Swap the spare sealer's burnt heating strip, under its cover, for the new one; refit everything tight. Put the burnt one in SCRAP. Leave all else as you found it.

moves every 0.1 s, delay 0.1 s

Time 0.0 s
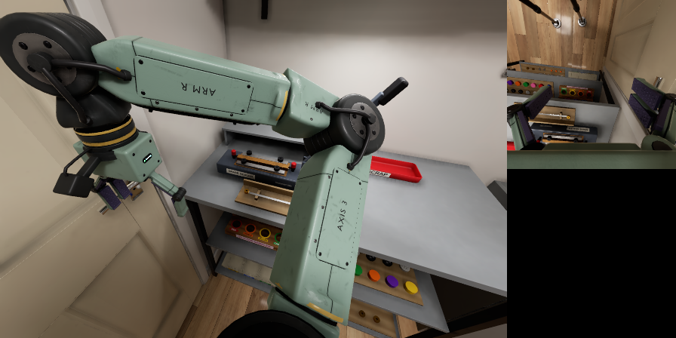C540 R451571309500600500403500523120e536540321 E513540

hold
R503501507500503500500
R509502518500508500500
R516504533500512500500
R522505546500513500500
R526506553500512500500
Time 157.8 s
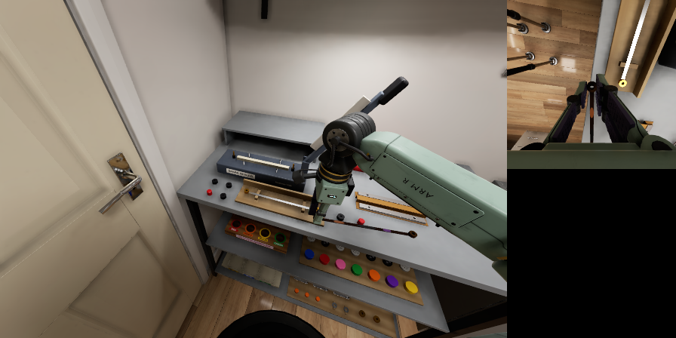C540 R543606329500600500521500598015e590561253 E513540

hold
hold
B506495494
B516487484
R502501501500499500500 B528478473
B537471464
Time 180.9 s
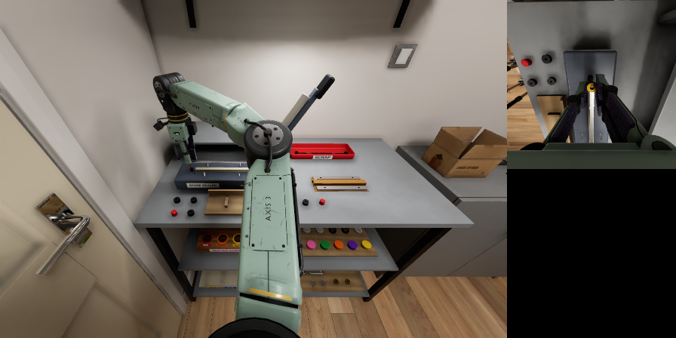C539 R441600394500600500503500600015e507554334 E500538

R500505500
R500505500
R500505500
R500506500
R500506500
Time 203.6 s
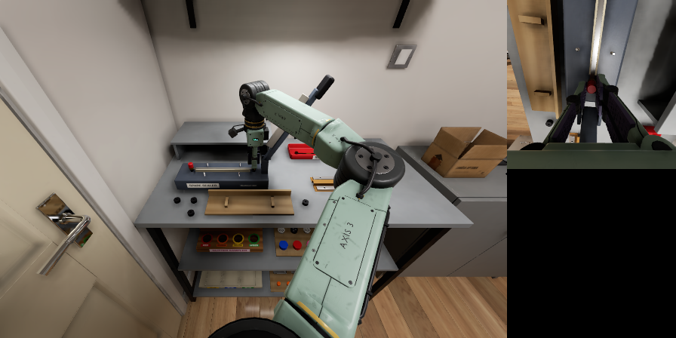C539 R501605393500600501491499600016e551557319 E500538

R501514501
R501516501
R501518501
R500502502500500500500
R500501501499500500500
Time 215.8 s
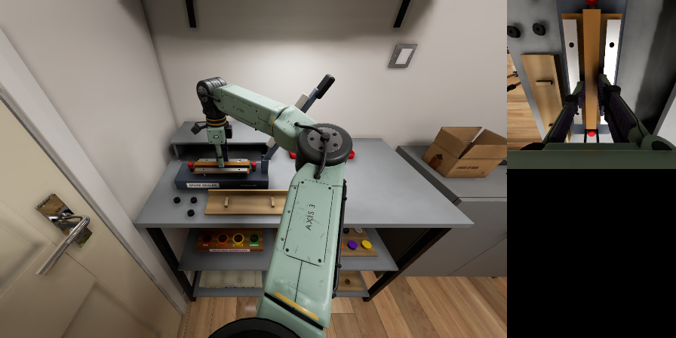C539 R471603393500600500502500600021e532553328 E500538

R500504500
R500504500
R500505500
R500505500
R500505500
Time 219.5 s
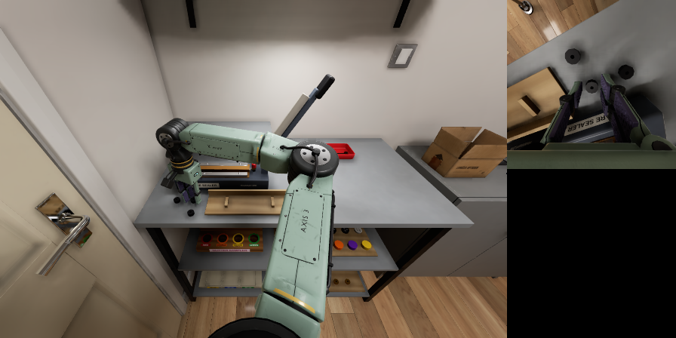C539 R447622366500600500410500543030e531564332 E500538

hold
hold
hold
hold
R500498500500498500493
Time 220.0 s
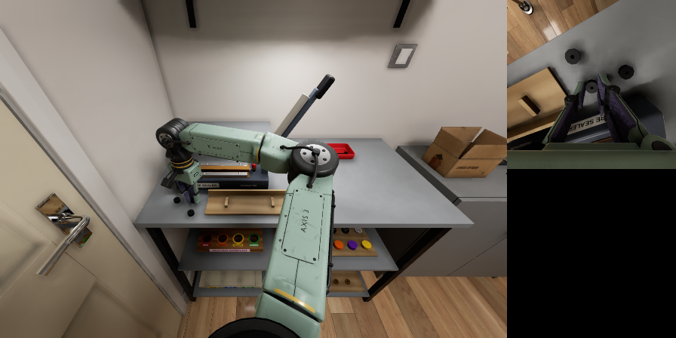C539 R447622366500600500410500543020e531564332 E500538

R500487500500489500504
R500473502500478500500
R503459509500465499500
R507454518500455499500
R512463533500450500500
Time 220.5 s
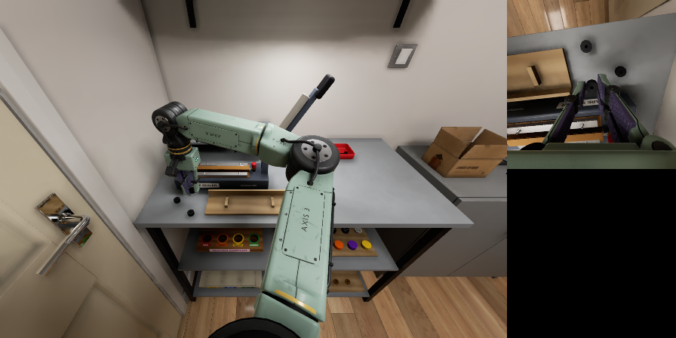C539 R448609369500600500400500505020e530561331 E500538

R516477543500451500500
R515492540500460500500
R510502528501472499500
R505504514501484499500
R502503505
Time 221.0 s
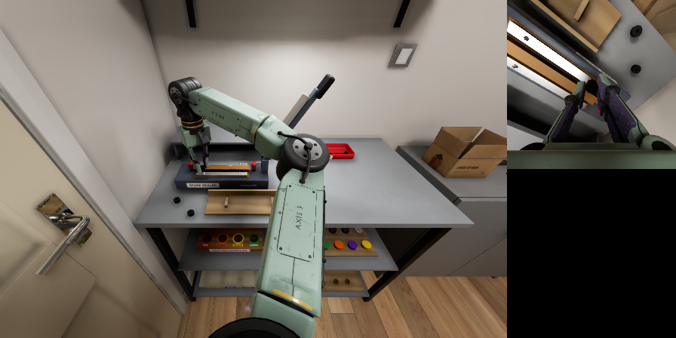C539 R454601386500600500421500439020e525561333 E500538

hold
hold
hold
R500502500
R500504500
R500505500
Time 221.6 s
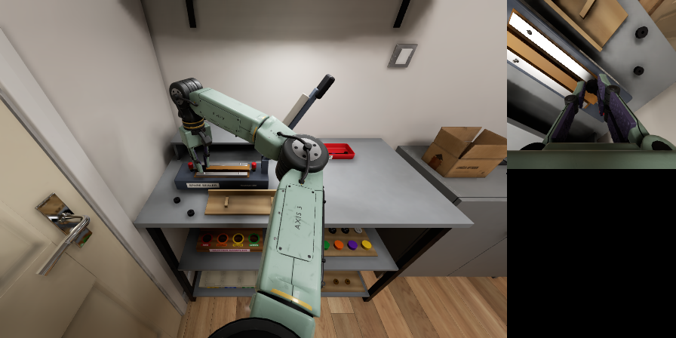C539 R455602386500600500422500437020e525562333 E500538

R500505500
R500505500
R500505500
R500504500
R500504500
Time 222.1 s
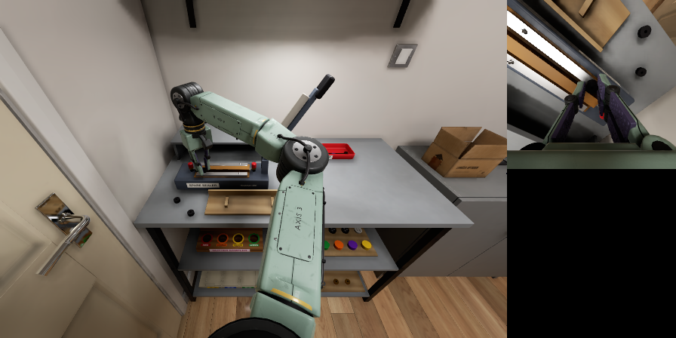C539 R455605386500600500422500437020e525563333 E500538

hold
R500501500
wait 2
R500501500500524500500
R500501500500549500500
R500501500500558500500
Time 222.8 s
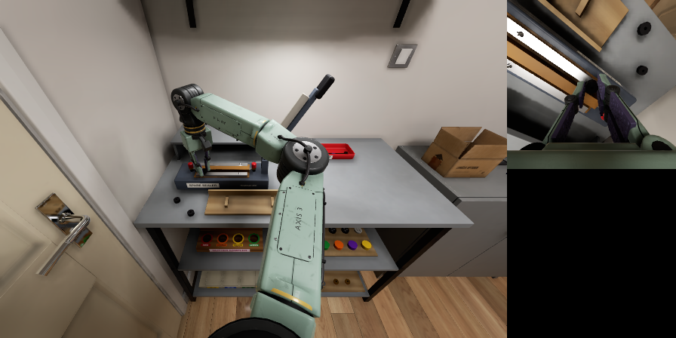C539 R454606386500600500414500448020e525563333 E500538

R500501500500560500500
R500501500500559500500
R500501500500560500500
R500501500500560500500
R500501500500560500500
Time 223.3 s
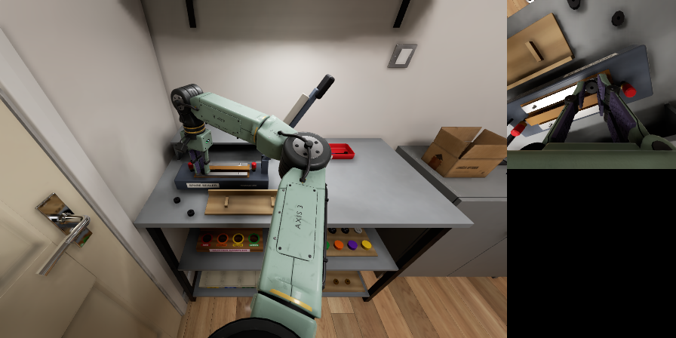C539 R454606386500600500420500561020e526558332 E500538

R500501500500560500500
R500501500500560500500
R500501500500560500500
R500501500500560500500
R500501500499560500500
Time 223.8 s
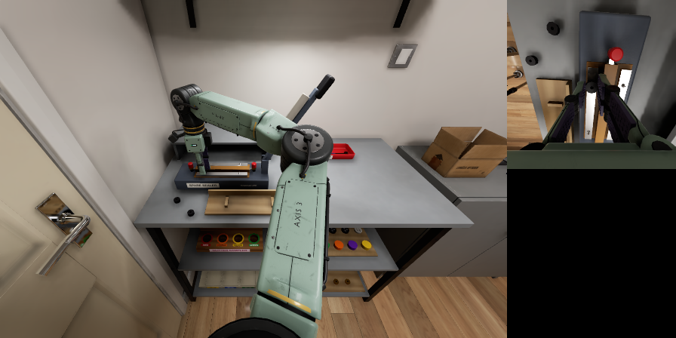C539 R454606386500600500517500598020e525554331 E500538

R500501500499560500500
R500501500500560500500
R500501500500559500500e499498500
R500501500500559500500
R500501500500559500500e500502501
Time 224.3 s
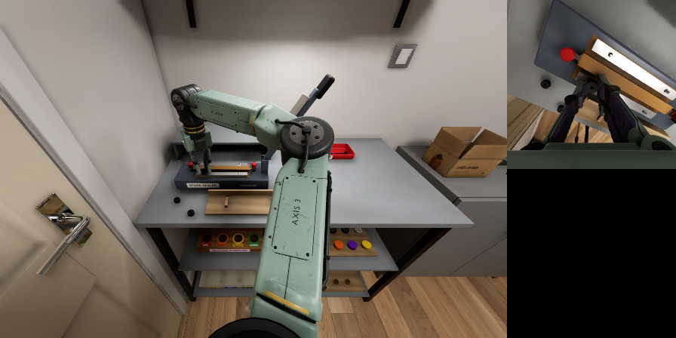C539 R454606386500600500596500529020e524550330 E500538

R500501500500560500500e500503501
R500501500499560500500
R500501500499560500500e499501501
R500501500500560500500e501503501
R500501500500558500500
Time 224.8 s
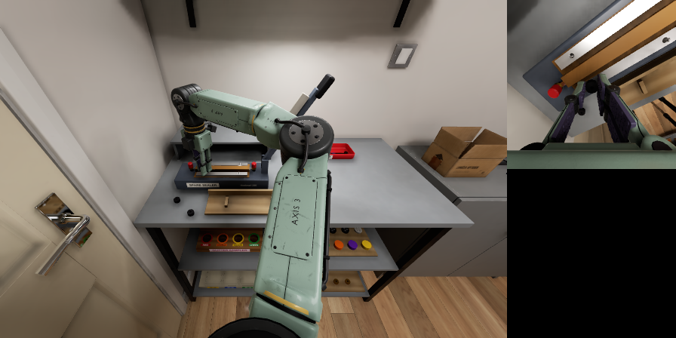C539 R454606386500600500569500427020e525551330 E500538

R500501500500559500500e500501501
R500501500500561500500
R500501500500555500500e500497499
R500501500500534500500
hold
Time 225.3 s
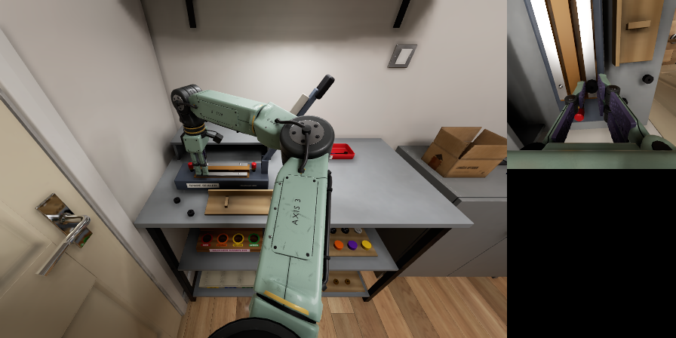C539 R454606386500600500473500404020e525549329 E500538

R500501500500502500500
hold
hold
R500500500500500500500
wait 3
R500500500500500500510
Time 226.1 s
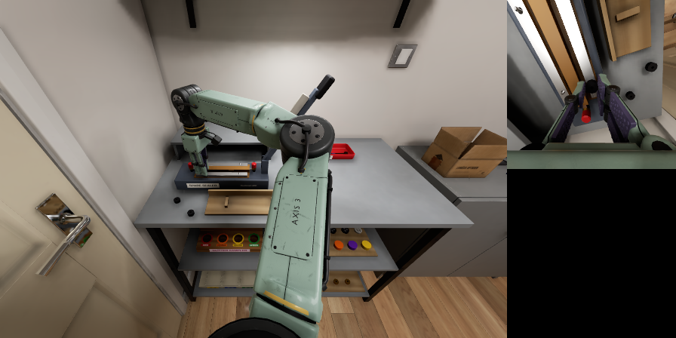C539 R454606386500600500468500405020e525549329 E500538

R500500500500500500509
hold
hold
R500500500500498500500
R500500500500479500500
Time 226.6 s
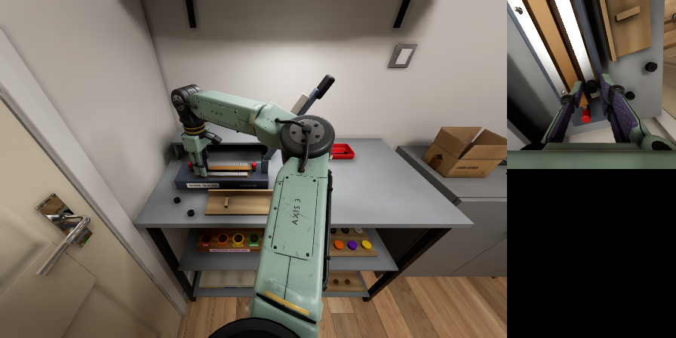C539 R454606386500600500468500405029e525549329 E500538

R499500500500456500500
R499500500500444500500
R499500500500440500500
R500500500500441500500
R500500500500441500500
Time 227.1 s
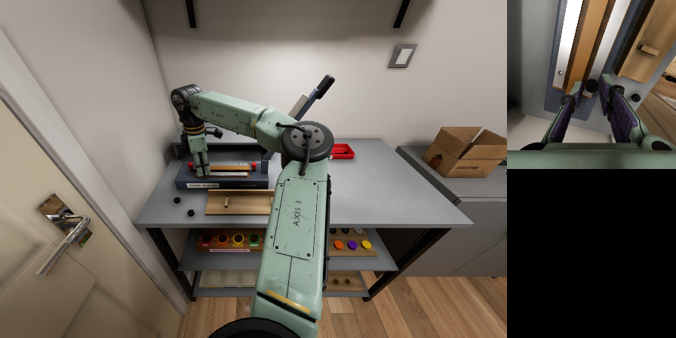C539 R454606386500600500542500409029e525553330 E500538

R500500500500441500500
R500501500500441500500
R500500499500440500500
R500500499500440500500
R500500500500441500500
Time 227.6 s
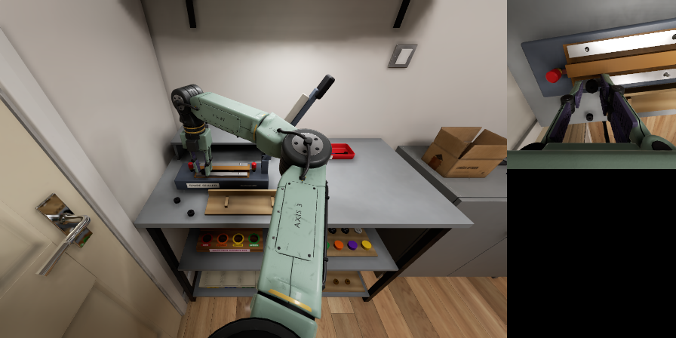C539 R454606386500600500600500506029e525559332 E500538

R500501500500441500500
R500500500500441500500
R500500499500440500500
R500500500501440500500
R500500500501439500500
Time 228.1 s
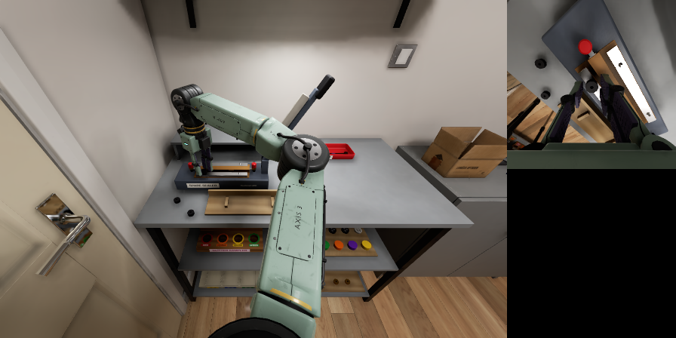C539 R454606386500600500540500592029e525562333 E500538

R500500500500441500500e500499500
R500500500500441500500
R501500500500441500500
R501501500500442500500
R500500501500460500500
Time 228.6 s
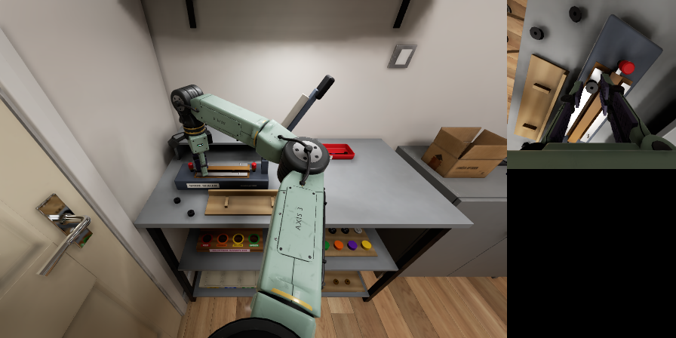C539 R454606386500600500436500577029e526564333 E500538

R500500500500484500500
hold
R500500500
R500500500500501500485
hold
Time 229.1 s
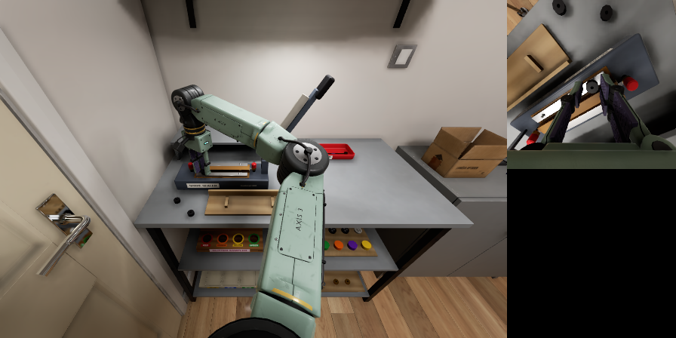C539 R454606386500600500419500559029e526564333 E500538

R500500500
hold
hold
hold
R500500500500501500492
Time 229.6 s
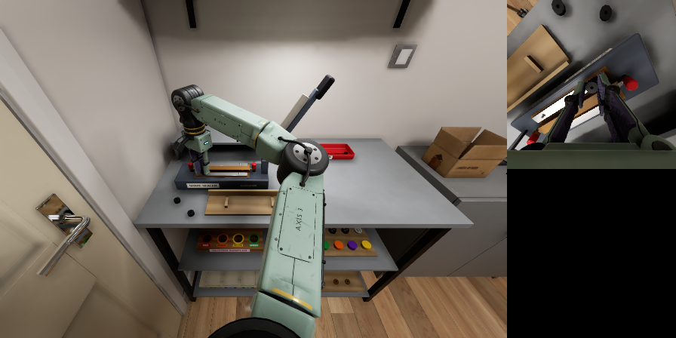C539 R454606386500600500419500559020e526564333 E500538

R500500500500519500500
R500500500500543500500
R500500500500557500500
R500500500500558500500
R500500500499559500500
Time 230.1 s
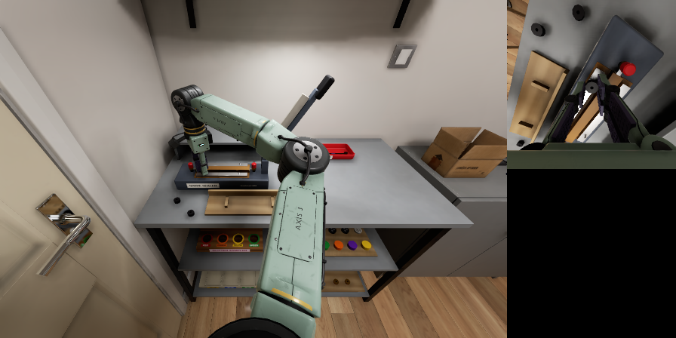C539 R454606386500600500470500595020e526562333 E500538

R499500500499560500500
R500500500500559500500
R500500500500558500500
R500500500500558500500
R500500500500559500500
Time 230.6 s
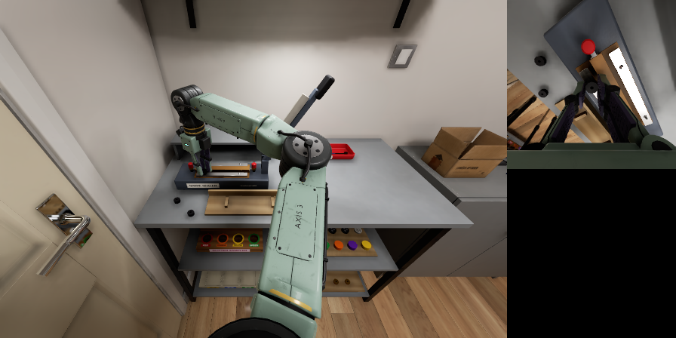C539 R454606386500600500563500578020e526558332 E500538

R500500500499560500500
R500500500499560500500
R500500500500559500500
R500500500500559500500
R500500500500560500500
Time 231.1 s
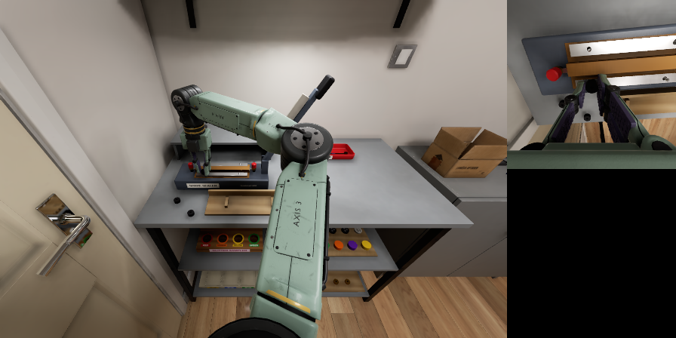C539 R454606386500600500595500468020e525552330 E500538

R500500500500559500500e499497499
R500500500500560500500
R500500500500560500500e499495498
R500500500500560500500
R500500500500558500500
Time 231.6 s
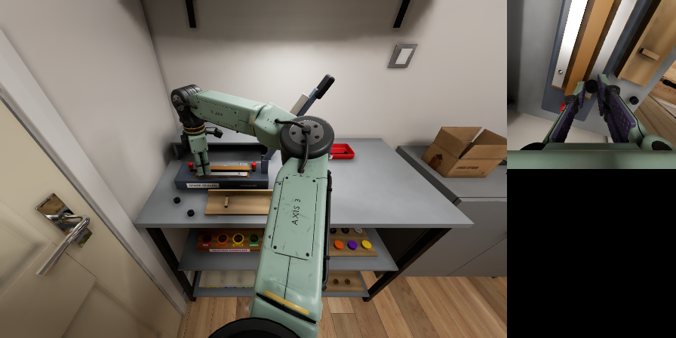C539 R454606386500600500515500401020e524549329 E500538

R500500500500540500500
R500500500500516500500
hold
hold
R499500500500500500510
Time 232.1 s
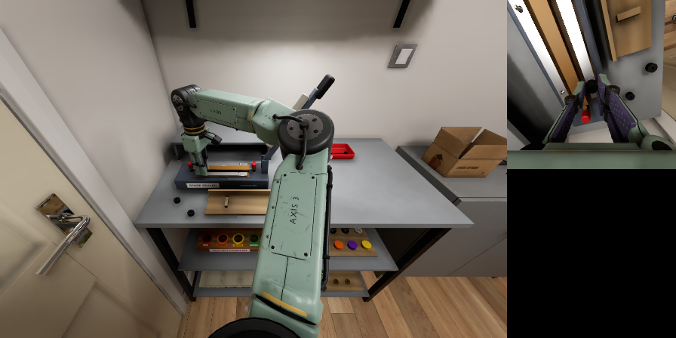C539 R454606386500600500469500405020e524546328 E500538

R499500500500500500509
hold
hold
R501500500500498500500
R501500500500481500500
